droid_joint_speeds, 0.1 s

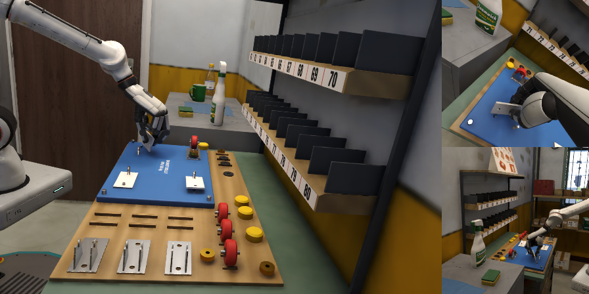R joints -40 -16 129 -28 42 22, 416 279 75, -7 1 -100, 94 32 -7, 2, tips 21 61 175, 33 78 178, 8 89 176, -14 57 87, -30 57 79. Torso joints 351. Base. Camera 888 -692 423, -20 93 -31, 96 24 12

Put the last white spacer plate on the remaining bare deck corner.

[0.19, 0.50, -0.54, 0.33, 0.44, -0.63, 1.00, 0.000, 0.000, 0.000, 0.000, 0.000, 0.000, 0.000, 0.000, 0.000, 0.001, 0.001, -0.013, -0.004, 0.004, -0.011, 0.000, 0.000, 0.000, 0.00]
